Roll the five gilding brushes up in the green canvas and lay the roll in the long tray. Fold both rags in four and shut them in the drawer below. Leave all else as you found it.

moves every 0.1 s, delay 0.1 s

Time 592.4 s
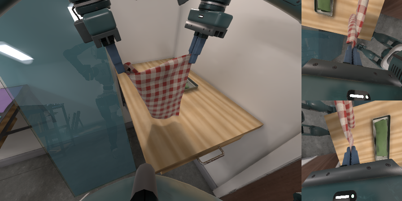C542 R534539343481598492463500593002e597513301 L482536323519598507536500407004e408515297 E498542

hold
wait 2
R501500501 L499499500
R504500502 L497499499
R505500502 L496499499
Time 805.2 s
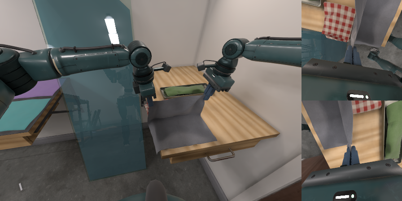C538 R563579356484598512481485597002e612516285 L502578345516597519519516403002e423524309 E502538

R503505486510500502500 L503505486509500502500
R503505486510500502500 L502505486509500502500
R503506487510500502500 L502506487510500501500
R502507488510500502500 L502507487511500501500
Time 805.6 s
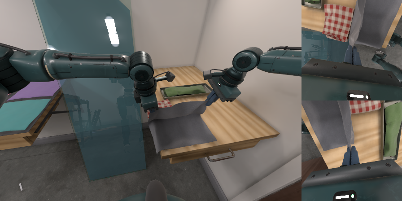C538 R564581350481594526482470594002e621518276 L503581339514594532518530406002e422523309 E502538

R502507488510500502500 L503507487511500502500
R503508487510500502500 L503508487510500502500
R503508487510499502500 L503508487510501502500
R502508487510499502500 L502508487510501501500
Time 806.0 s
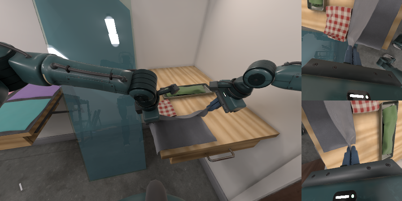C538 R565584345478589540483456588002e628523267 L505584334512588546517544412002e425522309 E502538

R502510488509500502500 L502509489510500501500
R502511489509500502500 L502511489509500502500e515499503
R503512490509500502500 L502512489508500502500
R503511490509500502500 L502511489508500501500
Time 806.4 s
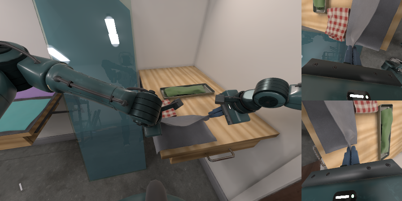C538 R566588340475582552484444581002e632529259 L506588329510581558515556419002e430522311 E502538

R502511490508500501500 L502511489509500501500
R501511490508500501500 L502511490509501501500
R502512490508500502500 L502512491508501501500
R502513491507500502500e506518484 L502514491507500501500
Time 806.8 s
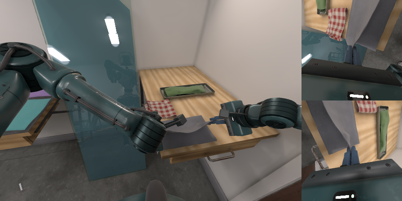C538 R567593336474575561485434574002e635534252 L506592324510573568514566426002e437525312 E502538

R502514492507500501500 L502514491506500501500
R502514492506500501500 L502514491506501501500
R501513492506500501500 L501514491506501501500
R501513492505500501500 L501514492506501501500
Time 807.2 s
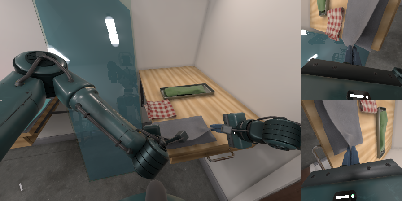C538 R568599332472568568487427568002e636540247 L507599321509567574513573433002e444530314 E502538

R501512494504500501500 L501511494504500500500
R501508496503500501500 L501508496503500500500
R501504498
hold
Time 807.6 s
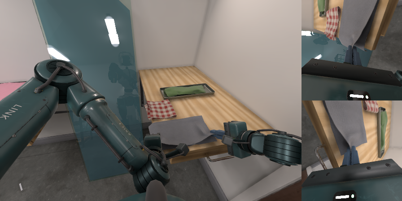C538 R568603330471564571488424564002e637541245 L508603318509562578512577437002e449534314 E502538

L500500500
hold
R500500500
R500500500501500500510 L500500500500500500510
R500499500500500500507 L500500500500500500507
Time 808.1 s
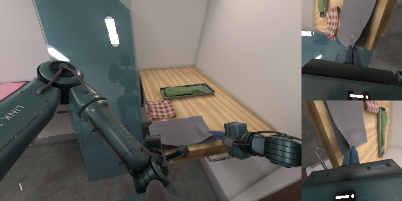C538 R568603330471564571488424563006e637541244 L508603318509562578512577437005e449534314 E502538

R500498500500500500515 L500499500500500500515
R501496499 L499497499
R503496498500500500512 L497495498500500500512
R506496498 L495496496
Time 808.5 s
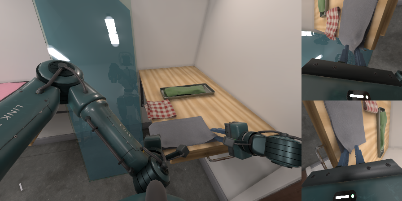C538 R569602329471564571488424564023e637541243 L507602318509563577512577437022e448533314 E502538

R508498498 L493497495
R509499498 L492499494
R510499498 L492499495
R510499498 L492500495
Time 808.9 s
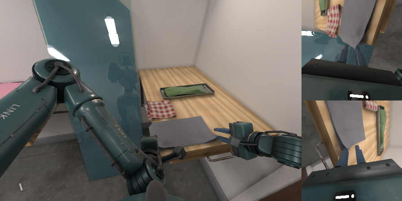C538 R572601328471564571488424563023e637542238 L504601315509562578512577437022e446533314 E502538

R509499498 L492499495e497496500
R508498499 L492499495
R508497501 L491498497
R507497502 L491498498
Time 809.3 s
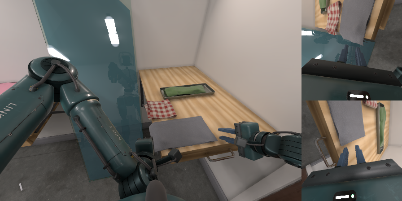C538 R575601328471564571488424563023e638542235 L501601314509562578512577437022e445532314 E502538

R506497502 L491497498
R506497501 L493497498
R504498500 L494498498
R502499500 L490497499501504501500
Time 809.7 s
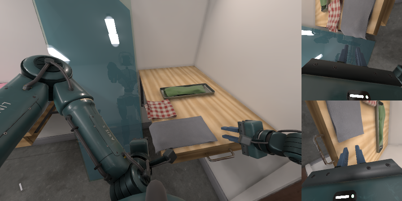C538 R578599328471564571488424563023e638542232 L498599313509562578512577437022e442531314 E502538

L485495498502507501500
L487495499502506501500
L494498499
L499500500
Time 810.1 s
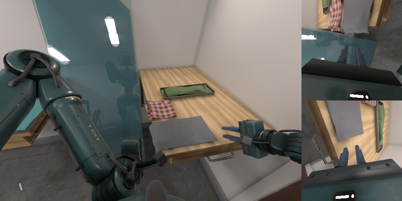C538 R578599329471564571488424563023e638542232 L493598312514561578506578438022e436527313 E502538

hold
R500500500
hold
R500500500500501500503 L500500501
R500499501498502501500 L499500505
R499498502495504502505 L497500512
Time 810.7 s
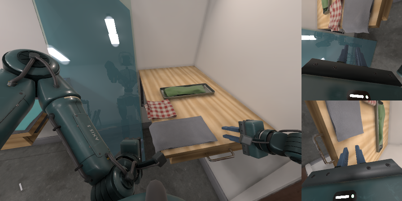C538 R578599329472564571489424564026e638542233 L493598313514561578506578438022e436527313 E502538

R499496505491508504500 L495500520e483488496
R498495506489511506500 L493499525
R498494506488511506500 L492499528
R497494505487511506504 L492500529
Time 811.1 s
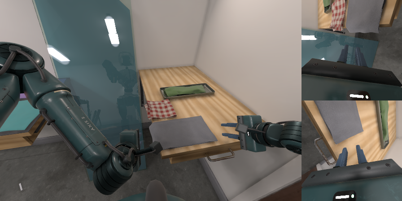C538 R578597331476573565504434575028e637541239 L490597323514561578506578438022e428523310 E502538

R497494505487511506500 L492500529
R497494506487512507500 L492499528
R497495506487512507500 L486499522501502500500e468505490
R497494506488512506505e496489520 L479500515502505500500e457513485
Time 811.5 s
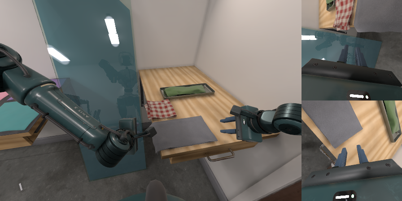C538 R577595333478581555520449583032e637539245 L487597333514561578506578438022e421521308 E502538

R496495505489512505500 L475500510503507500500e449519479
R496497504489513504500 L474499508503507501500e448521474
R495502504490514503500 L473499508503507501500e449522468
R495503504491515502503 L473499509504508500500e454519464
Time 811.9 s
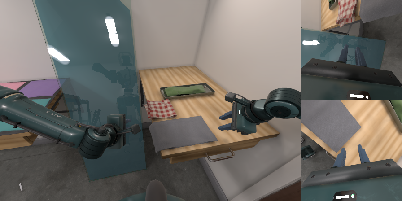C538 R575593335482588544541466585037e634534256 L475597338522558579499581441022e397530296 E502538

R495504503491516502500 L473500509504508500500e458519461
R495504503491516502500 L473499509504507500500e463520459
R494505503491516501500 L472499509503507501500e468518458
R494504504491516501504 L472499508503507501503e472511459
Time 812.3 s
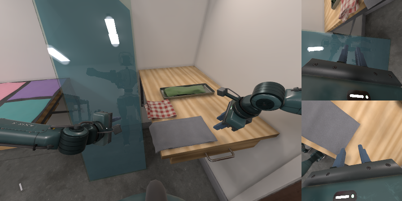C538 R572595336489593535561479576040e630531265 L464597342530554579492584446022e381538279 E502538

R494503504491515502500 L473499506503507501500
R495504503491516502500 L472500503503507500500
R495504503491516501500 L472500499503507501500
R494504503491515501504 L472500497503506501500
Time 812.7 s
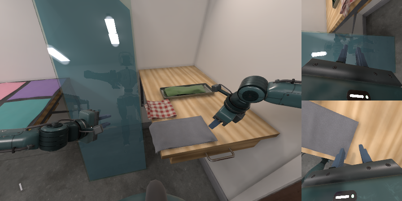C538 R570597338494597524578490562044e626529273 L452597343538551578485586451025e373540263 E502538

R493503503491515502500 L472499496502506501500
R494503502491516502500 L472500496502506501503
R494503502491516502500 L472500496502507501500
R493504503491515501504 L472500496502507501500
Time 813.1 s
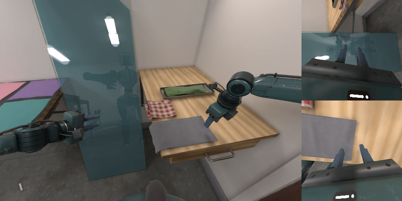C538 R567598339495599512590499544048e621529280 L440597341544549575480587455028e369541249 E502538

R494503503493512501500 L478499498502505501500
R496502502495509501500e493496507 L484500498501503501500
R498501501496507501500 L488500498501503501500e499500490
R498501501497506501500 L488500498501503501500e499499491
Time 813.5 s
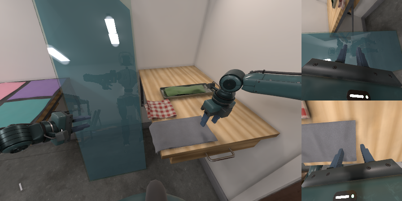C538 R566599340495600504595504530052e618528284 L432597340548548574476588458028e368543241 E502538

R497502501496506500500 L488500499501503501500e499499492
R498502501496506500500 L488501499501503501500
R497501501497506501500e496500503 L489500499501503501500e500497495
R498501501498505501500 L492499499
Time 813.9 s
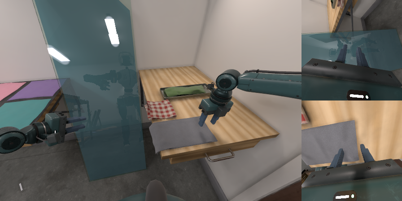C538 R564600340494600499598506521052e616528286 L427597340550547573474588461028e368543238 E502538

hold
hold
hold
R500503500
R500507500
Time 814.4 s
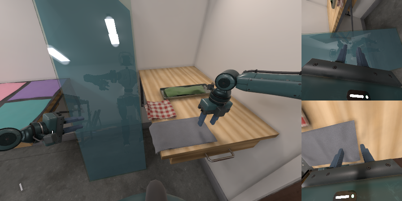C538 R564601340494600498598506519052e615529286 L426597339550547572473588461028e368543237 E502538

R500511500
R499514500
R500513499
R500510500
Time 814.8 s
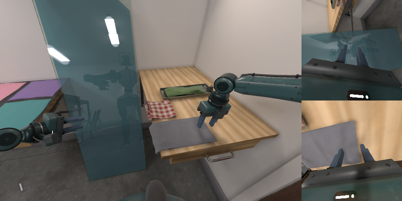C538 R564606340494600498598506519052e615531287 L426597339550547572473588461028e368543237 E502538

hold
hold
hold
R500500500
R500502499
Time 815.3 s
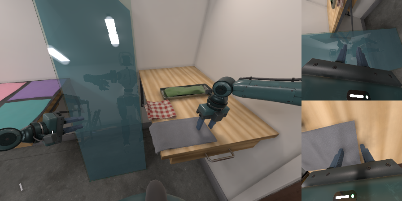C538 R564608340494600499598506519052e615532287 L426597339550547572473588461028e368543237 E502538

R500503499501499500500
R500504500
hold
R500504500499500500500
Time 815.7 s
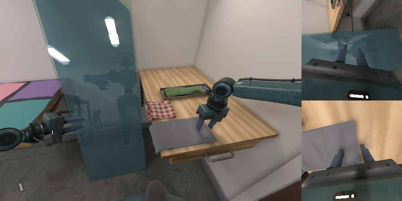C538 R564608340494600500598506520052e615532287 L426597339550547572473588461028e368543238 E502538

R499504500499500500496 L500501500
hold
R498504499500500501493
R495503499500500502495
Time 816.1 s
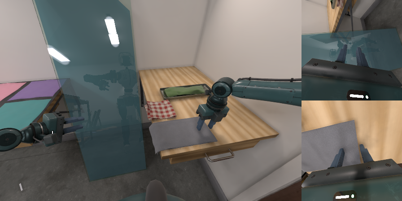C538 R564608340496600500598504519046e615532288 L426597339550547572473588461028e368543237 E502538

R494503498499499502493
R494503498499499501500
R495503499500500501493
R495503499
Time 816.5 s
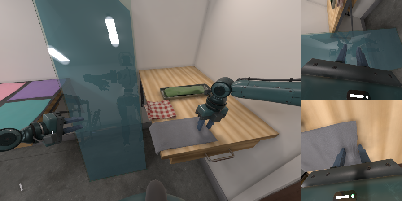C538 R563608340495600500598505519032e614532288 L426597339550547572473588461028e368543237 E502538

R496503499499500501497
R496503498
R496503498500499501495
R496504498500499501500
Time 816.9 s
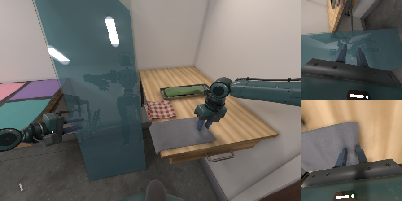C538 R562608340494600499598506520025e614532288 L426597339550547572473588461028e368543237 E502538

R497503499499500500496
R497504499
R497504499500500500496
R497504498
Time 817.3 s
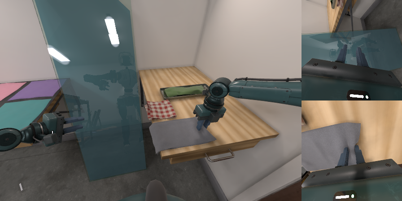C538 R560608340494600499598506520017e614532289 L426597339550547572473588461028e368543237 E502538

R498504499500500500495
R498504499
R498504499499500500496
R497504498
